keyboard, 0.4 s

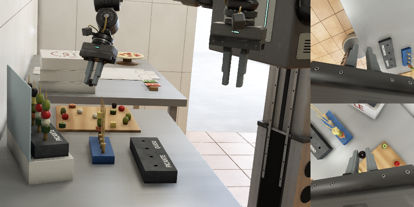R -181 314 1518, -16 87 -47, -94 0 33, 17. L 183 191 1038, 0 100 0, -91 0 42, 20. Camera 490, 2 24 97, 100 -7 0

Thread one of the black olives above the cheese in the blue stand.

R> d24 r8 s59 x3
